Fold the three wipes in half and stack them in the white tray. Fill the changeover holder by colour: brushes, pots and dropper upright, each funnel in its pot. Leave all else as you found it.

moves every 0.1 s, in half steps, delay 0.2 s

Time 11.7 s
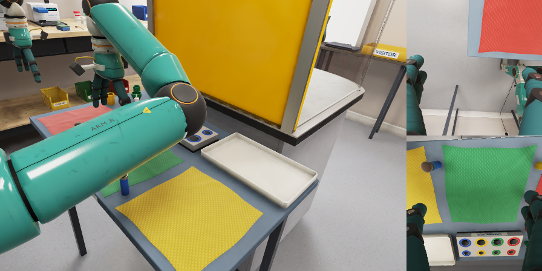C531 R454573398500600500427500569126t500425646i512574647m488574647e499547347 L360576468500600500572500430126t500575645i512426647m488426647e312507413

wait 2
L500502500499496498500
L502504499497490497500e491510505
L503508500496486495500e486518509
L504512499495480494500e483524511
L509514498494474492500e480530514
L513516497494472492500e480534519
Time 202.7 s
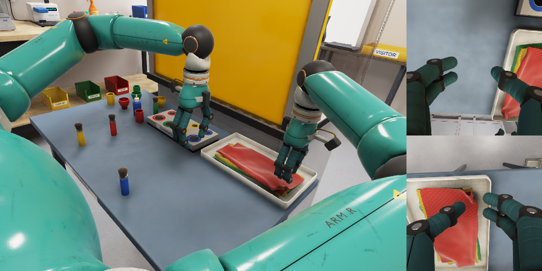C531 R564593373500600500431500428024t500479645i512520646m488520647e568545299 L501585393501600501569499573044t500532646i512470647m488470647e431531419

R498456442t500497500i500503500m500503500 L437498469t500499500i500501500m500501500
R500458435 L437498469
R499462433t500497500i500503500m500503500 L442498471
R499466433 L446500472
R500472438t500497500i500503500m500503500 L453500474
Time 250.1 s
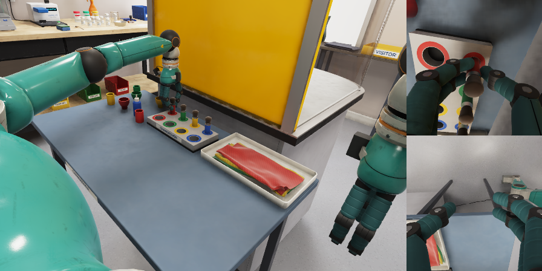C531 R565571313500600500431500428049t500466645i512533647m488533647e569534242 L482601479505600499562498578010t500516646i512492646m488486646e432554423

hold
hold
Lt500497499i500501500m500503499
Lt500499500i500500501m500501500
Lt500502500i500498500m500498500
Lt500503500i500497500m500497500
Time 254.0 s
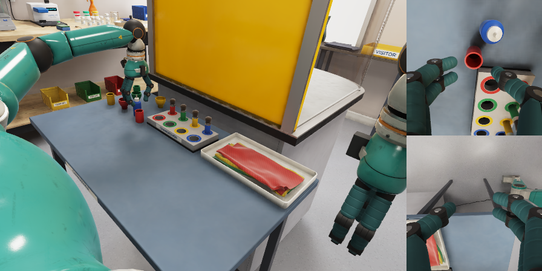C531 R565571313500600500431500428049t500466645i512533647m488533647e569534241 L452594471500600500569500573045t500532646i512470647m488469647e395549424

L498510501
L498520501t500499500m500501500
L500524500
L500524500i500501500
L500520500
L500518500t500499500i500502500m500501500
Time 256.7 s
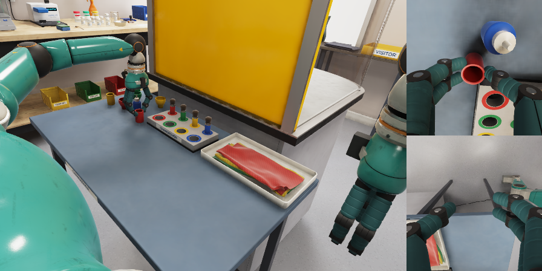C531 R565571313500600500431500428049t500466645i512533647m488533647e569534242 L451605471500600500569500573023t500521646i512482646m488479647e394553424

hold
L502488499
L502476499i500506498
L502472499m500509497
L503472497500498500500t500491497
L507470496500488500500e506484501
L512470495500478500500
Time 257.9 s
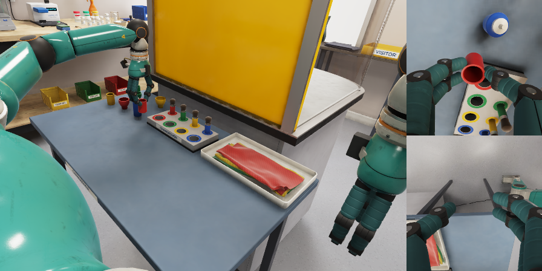C531 R565571313500600500431500428049t500466645i512533647m488533647e569534241 L455593469500600500552500585023t500521646i512482646m488479647e397549425

L523500496500472497500
L526500497500472497500
L524500498500470497500
L524502498500470497500
L523502499500472497500
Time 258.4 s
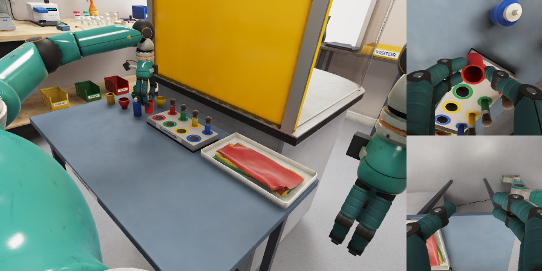C531 R565571313500600500431500428049t500466645i512533647m488533647e569534241 L462593468503600501526499597023t500521646i512482646m488479647e400549425

L521502500500472497500
L520502499500472497500
L517504499499482498500
L513508500
L511512501
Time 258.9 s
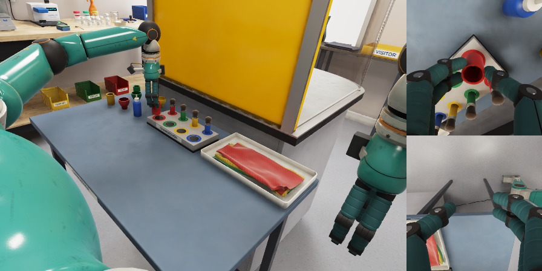C531 R565571313500600500431500428049t500466645i512533647m488533647e569534241 L468594468505600501500499600023t500521646i512482646m488479647e404550426

L511514501
L507510499
hold
hold
hold
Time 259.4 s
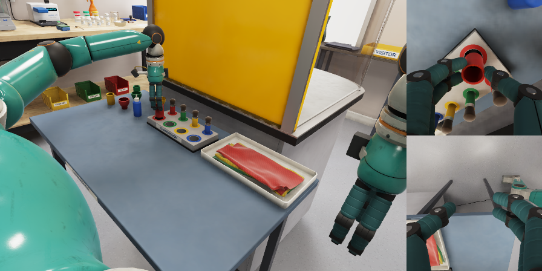C531 R565571313500600500431500428049t500466645i512533647m488533647e569534241 L470596468505600501499499600023t500521646i512482646m488479647e407552426

hold
L500502500498500501500
L499504498
L499504498498500501500
L500504500
L500504500
L500506500
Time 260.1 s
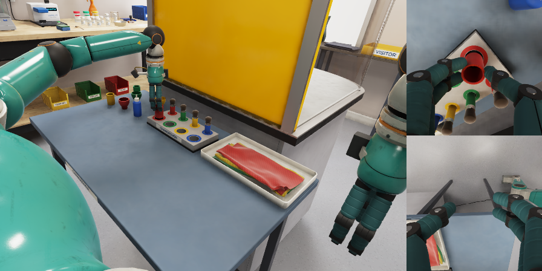C531 R565571313500600500431500428049t500466645i512533647m488533647e569534241 L470597467504600500499500600023t500521646i512482646m488479647e407552426

L500506500
L500508500
L500508500
L500510500
L500514500
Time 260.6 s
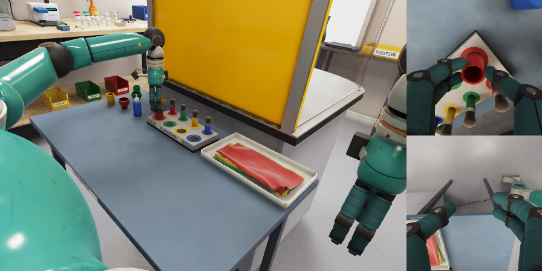C531 R565571313500600500431500428049t500466645i512533647m488533647e569534241 L470599467504600500499500600023t500521646i512482646m488479647e407552426

L500518500
L500516500
L500510500
hold
hold
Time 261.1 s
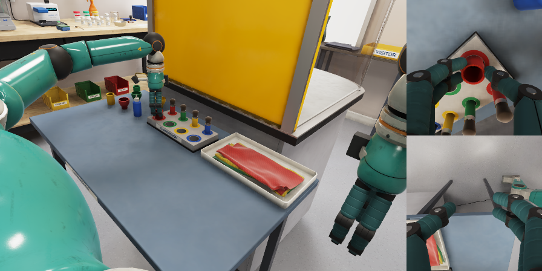C531 R565571313500600500431500428049t500466645i512533647m488533647e569534241 L470602468504600500499500600023t500521646i512482646m488479647e407554426

Lt500493498i500504499m500507498
Lt500498500i500501500m500502500
Lt500501500i500499500m500499500
Lt500502500i500498500m500498500
Lt500503500i500497500m500497500
Lt500504500i500496500m500496500
Lt500507500i500491500m500493500
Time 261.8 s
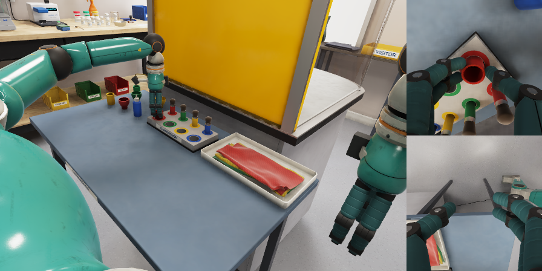C531 R565571313500600500431500428049t500466645i512533647m488533647e569534241 L470603467504600500499500600028t500523646i512480647m488477647e407554426

Lt500506499m500495499
hold
hold
hold
hold
L500486500
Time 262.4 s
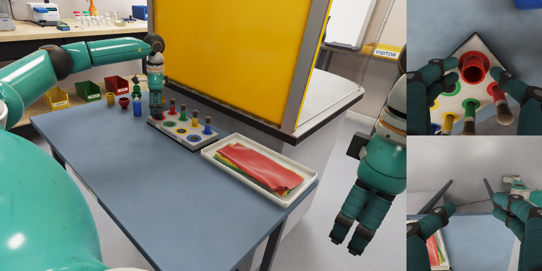C531 R565571313500600500431500428049t500466645i512533647m488533647e569534241 L470603468504600500499500600042t500530645i512472647m488471646e407554426

L502472499
L502464499
L500464500500502500500i500499500
L501464502500510503500
L501464502501516504500m500499500
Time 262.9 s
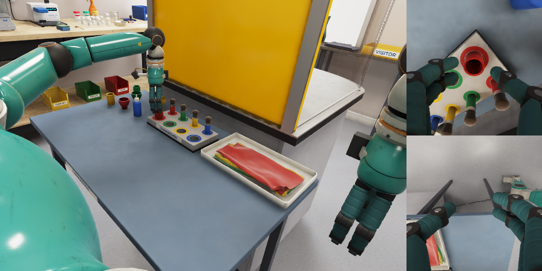C531 R565571313500600500431500428049t500466645i512533647m488533647e569534241 L470597467504600500499500600042t500531645i512471647m488471646e407552426

L503466500501520504500i500499500
L503470503499522506500
L503478503501526504500
L504486505501530502500t500501500
L505490506500532500500
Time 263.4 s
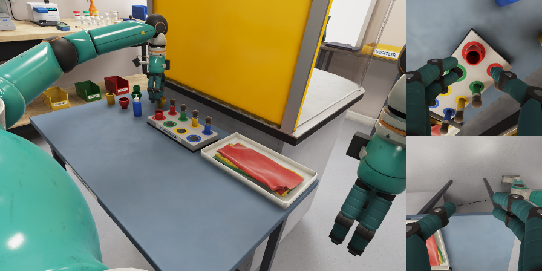C531 R565571313500600500431500428049t500466645i512533647m488533647e569534241 L471588468500600500516500599043t500531645i512470647m488470646e411548426

L505492506500532500500
L506492508500532500500
L508492509500530500500i500499500m500499500
L511494509500532500500
L512496511500532500500
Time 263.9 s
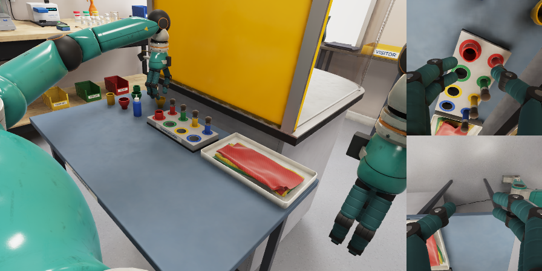C531 R565571313500600500431500428049t500466645i512533647m488533647e569534241 L472585470500600500547500588044t500531645i512470647m488470646e416547425

L513498513500532500500
L510498512502530499500
L506500508502518499500
hold
hold
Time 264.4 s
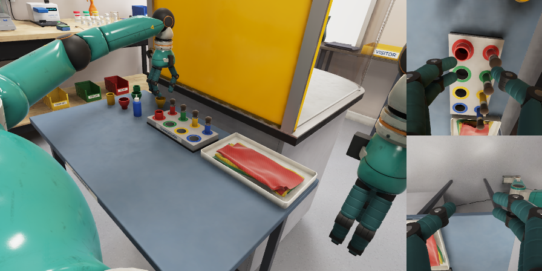C531 R565571313500600500431500428049t500466645i512533647m488533647e569534241 L475584472501600500568500573045t500531645i512469647m488469646e421546424

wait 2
B501504500
B501508500
B502513500
B503517500
B503521500
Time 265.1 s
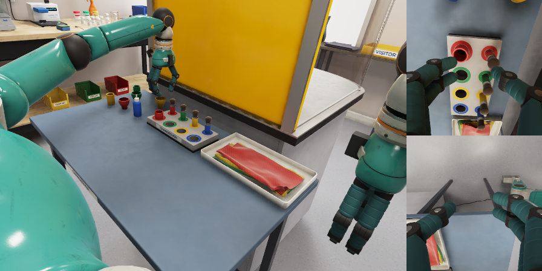C531 R564571315500600500431500428049t500466645i512533647m488533647e567534244 L474584474501600500569499572045t500531645i512469647m488469646e420546427

B503524500
B504527500
B505530500
B505533500
B505535499
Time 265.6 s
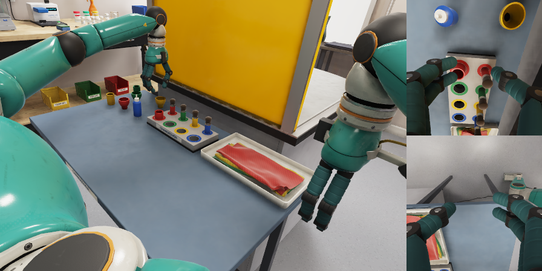C531 R555571325500600500431500428049t500466645i512533647m488533647e559534255 L466584484501600500569499572045t500531645i512469647m488469646e411546438

B506536499
B506537500
B506537500
B506537500
B505537500
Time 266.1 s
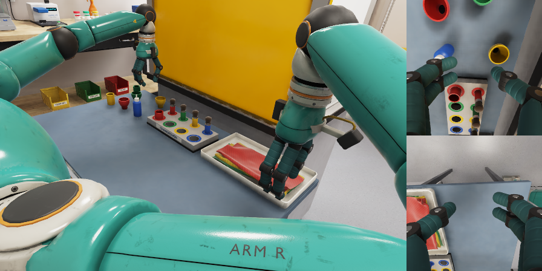C531 R543571341500600500431500428049t500466645i512533647m488533647e546534270 L454584500501600500569499572045t500531645i512469647m488469646e399546454

B505536500
B505535500
B505533500
B505530500
B505527500
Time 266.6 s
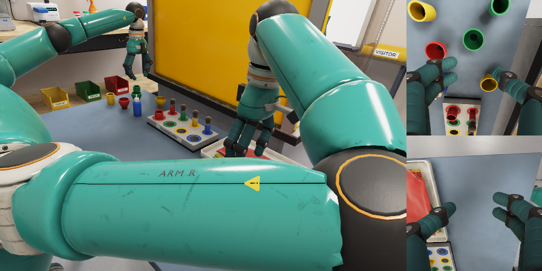C531 R531571356500600500431500428049t500466645i512533647m488533647e534534286 L441584516501600500569499572045t500531645i512469647m488469646e386546469

B504524500
B503521500
B502517500
B502513499
B501508500
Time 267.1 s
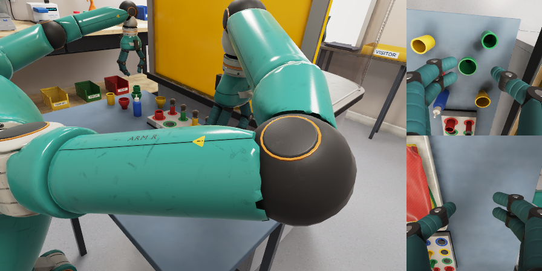C531 R522571367500600500431500428049t500466645i512533647m488533647e526534296 L433584527501600500569499572045t500531645i512469647m488469646e379546479

B501504500
hold
hold
hold
hold
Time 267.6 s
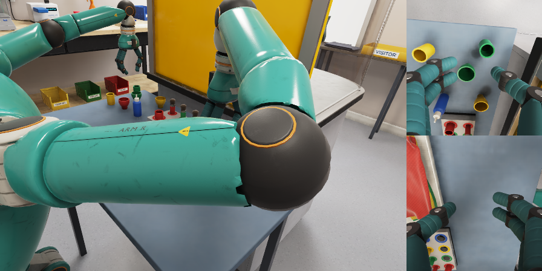C531 R520571369500600500431500428049t500466645i512533647m488533647e525534298 L431584529501600500569499572045t500531645i512469647m488469646e377546481

L500504503
L507526518500502500500
L514548530500504500500
L514554530498504501500
L508550522500504503500i500501500
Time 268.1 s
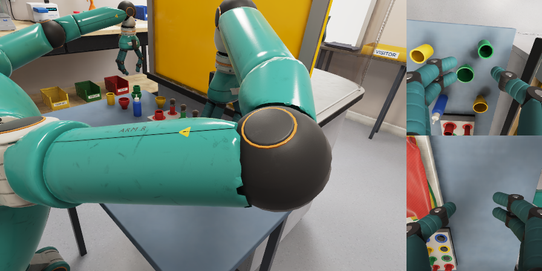C531 R520571369500600500431500428049t500466645i512533647m488533647e525534298 L432586531501600500569499572045t500531645i512469647m488469646e379547481

L505540512m500501500
L503536503m500499500
L500530500502500499500t500497500i500503500m500502500
L499528498t500498500i500502500m500503500
L500522500t500497500i500502500m500502500
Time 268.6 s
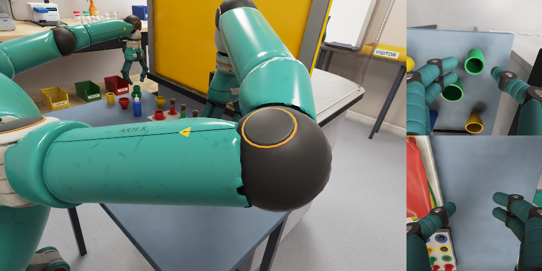C531 R520571369500600500431500428049t500466645i512533647m488533647e525534298 L434599536499600500572501570044t500531645i512470647m488469646e387552480

L500518500t500499500m500502500
hold
L500502500
hold
hold
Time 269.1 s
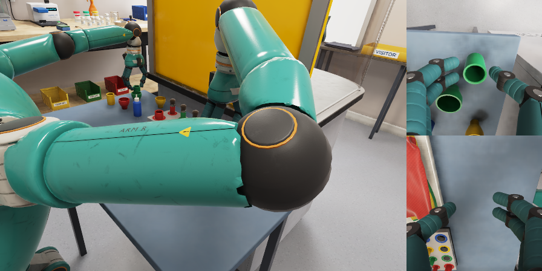C531 R520571369500600500431500428049t500466645i512533647m488533647e525534298 L434604536500600500572500570039t500529645i512472647m488472646e384555480

L503500500t500498500i500502500m500501500
L504500502t500495499i500504499m500503499
L504500502t500496500i500505500m500504500
Lt500496500i500505500
Lt500497501m500503501
Lt500496500i500504500m500504500
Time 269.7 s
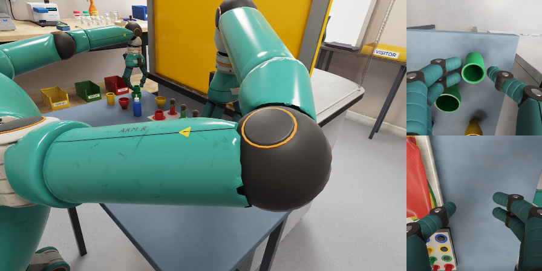C531 R521571369500600500431500428049t500466645i512533647m488533647e525534298 L435604536500600500571500570032t500525645i512476646m488475646e386555480

Lt500496500i500505500m500504500
Lt500495500m500505500
Lt500499500i500501500m500501500
Lt500496498i500502499m500502499
Lt500493497i500505498m500505498
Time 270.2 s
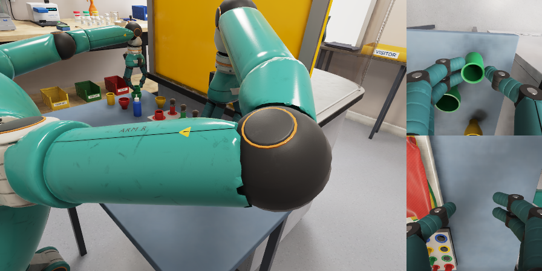C531 R520571369500600500431500428049t500466645i512533647m488533647e525534298 L435604536500600500572500570025t500522646i512480647m488478647e386555480

Lt500492497
Li500506498m500506498
hold
hold
L500488500m500505499
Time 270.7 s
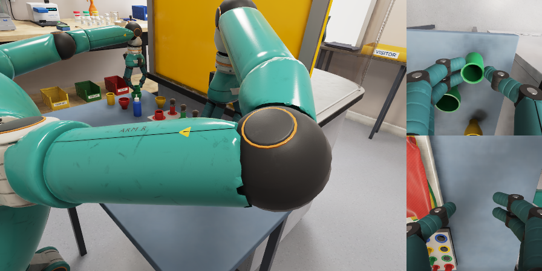C531 R520571369500600500431500428049t500466645i512533647m488533647e525534298 L435604536500600500571500570023t500520645i512481646m488479646e386555480

L500474500
L500466500
L499466498
L501464494500496500500
L499462490500492500500
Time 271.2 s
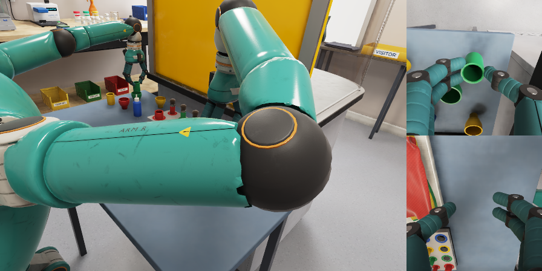C531 R520571369500600500431500428049t500466645i512533647m488533647e525534298 L435598536500600500572500570023t500520645i512481646m488479646e387551480

L502460483500490500500
L504462476500490500500
L509466467500486500500
L514468457498480501500
L521470444498476501500
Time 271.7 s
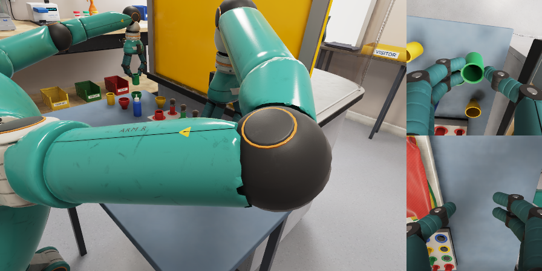C531 R520571369500600500431500428049t500466645i512533647m488533647e525534298 L435588531500600500565500576023t500520645i512481646m488479646e384548480

L527470433499476498500
L531472425499476498500
L535476421498476501500e493482498
Re497494497 L540484420498476501500e503480497
Re497496497 L541490424499476498500e509480495
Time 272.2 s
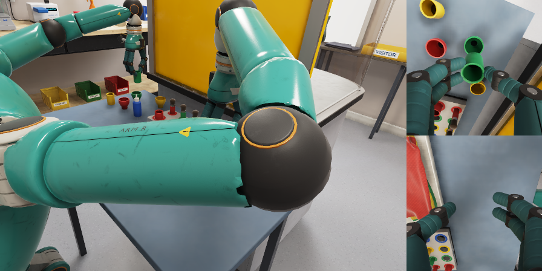C531 R520571369500600500431500428049t500466645i512533647m488533647e525533298 L442580512500600500545500589023t500520645i512481646m488479646e378544481

Re503508503 L539496428497478500500e513484494
L542494431497480500500e523486494
L543502430498482501500
L543502430498484501500
L546502430497482500500
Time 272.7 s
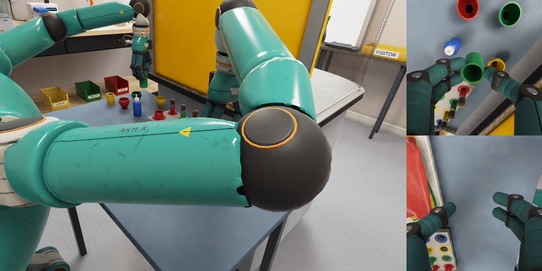C531 R520571369500600500431500428049t500466645i512533647m488533647e525534298 L452579493500600500528500596023t500520645i512481646m488479646e381541479

L549502431497482500500
L549504433497482500500
L548504436498484501500
L548504442498484501500
L549508446497484500500
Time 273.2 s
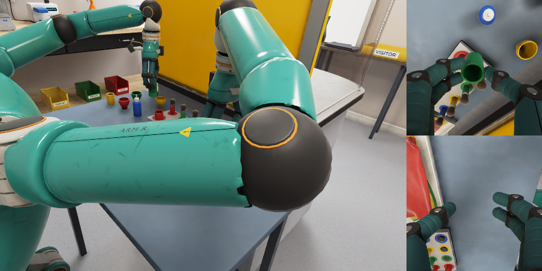C531 R520571369500600500431500428049t500466645i512533647m488533647e525534298 L465580475499600498512502599023t500520645i512481646m488479646e392541477

L549520449499490498500
L548534452500496500500
L542544460
L531550469
L519544482
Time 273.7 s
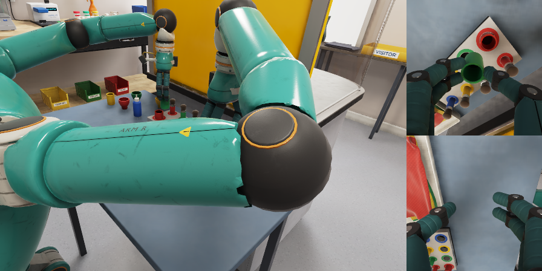C531 R521571369500600500431500428049t500466645i512533647m488533647e525534298 L479586459499600498503502600023t500520645i512481646m488479646e407544470

L509534492
L505528496
L503524497
L500514500
hold
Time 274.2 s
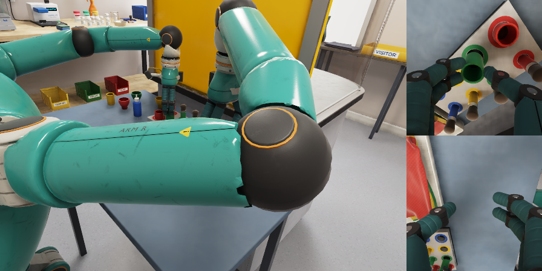C531 R520571369500600500431500428049t500466645i512533647m488533647e525534298 L482595457499600498503502600023t500520645i512481646m488479646e410548469

hold
hold
L500500500502504499500
L498502501500508497500
L498504501
L500506503
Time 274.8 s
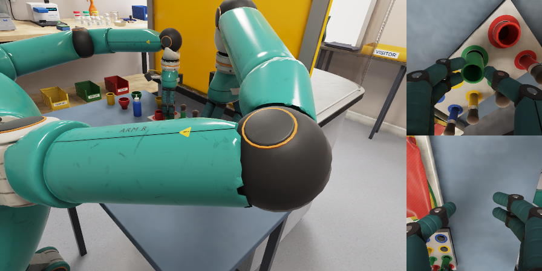C531 R520571369500600500431500428049t500466645i512533647m488533647e525534298 L482597457500600498506502600023t500520645i512481646m488479646e409549470

L500506500
L500508500
L500508500
L500508500
L500510500
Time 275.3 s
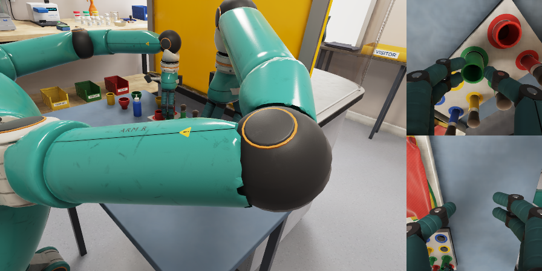C531 R520571369500600500431500428049t500466645i512533647m488533647e525534298 L482599457500600498506502600023t500520645i512481646m488479646e409550470

L500514500
L500516500
L500516500
L500510500
L500504500
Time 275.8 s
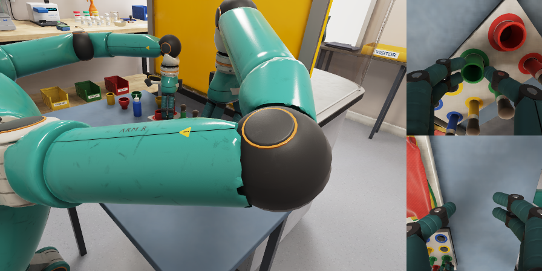C531 R520571369500600500431500428049t500466645i512533647m488533647e525534298 L482602457500600498506502600023t500520645i512481646m488479646e409552470

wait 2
Lt500495499i500504499
Lt500498500i500501500m500502500
Lt500501500i500499500m500499500
Lt500502500i500498500m500498500
Lt500503500i500497500m500496500
Lt500504500i500496500m500495500
Lt500505500i500495500
Li500496500m500498500
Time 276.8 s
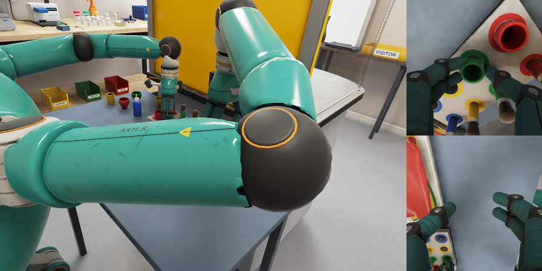C531 R520571369500600500431500428049t500466645i512533647m488533647e525534298 L482603457500600498506502600031t500524645i512477647m488475647e408552470

Li500497500
hold
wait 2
L500486500
L500470500
L500464500
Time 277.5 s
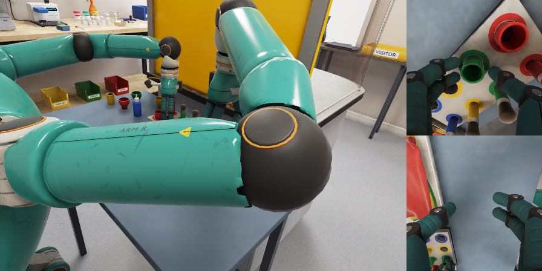C531 R520571369500600500431500428049t500466645i512533647m488533647e525534298 L482602457500600498506502600037t500528645i512473647m488473647e409552470

L500464500t500501500i500499500m500499500
L498462501501500502500
L496460501503502500500t500502500i500498500m500498500
L491464502503504500500
L487468506t500502500
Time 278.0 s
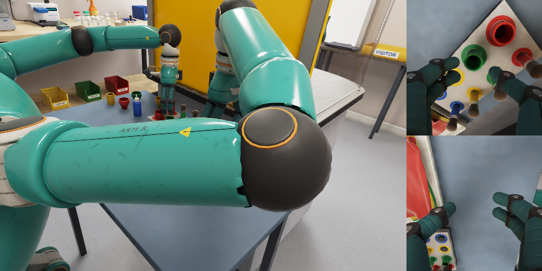C531 R521571369500600500431500428049t500466645i512533647m488533647e525534298 L481591457500600499507501600039t500529645i512472647m488472647e409546469

L479476512501502502500i500499500m500499500
L471484519500504500500i500499500m500499500
L458490527500504500500
L446492538500504500500t500501500i500499500m500499500
L436492545
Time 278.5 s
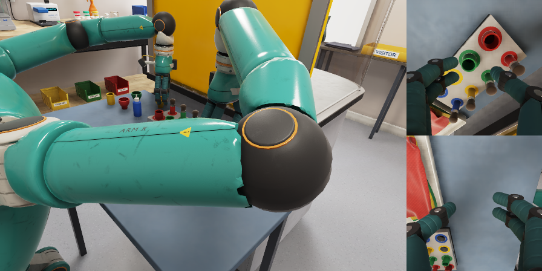C531 R521571369500600500431500428049t500466645i512533647m488533647e525534298 L476586460500600500510500600043t500531645i512471647m488471647e405543471

L430492551500504500500i500499500m500499500e428492526
L427494556
L425494557500504500500t500501500i500499500m500499500
L426498554
L429498552501504502500
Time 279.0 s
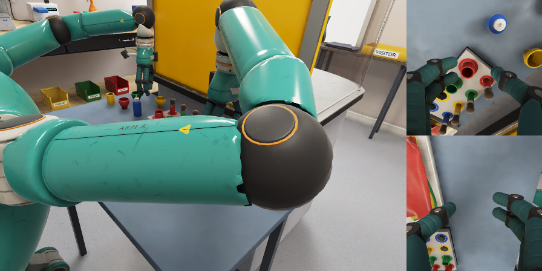C531 R520571369500600500431500428049t500466645i512533647m488533647e525533297 L458584474501600500513500599044t500531645i512470647m488470647e387542478

L432500549501504502500
L433502551500504500500
L432506549
L430510551500502500500
L430512551501504502500
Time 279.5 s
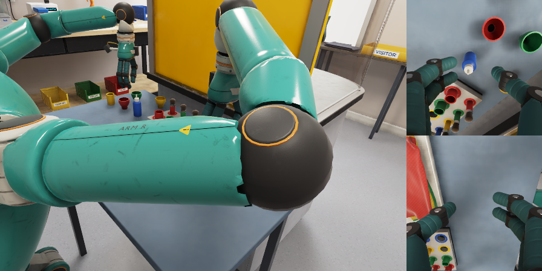C531 R520571369500600500431500428049t500466645i512533647m488533647e525533297 L438584488501600500517500599045t500532645i512469647m488469647e367543481

L438512547
L444514542500504500500
L450518540
L459520532
L466524525
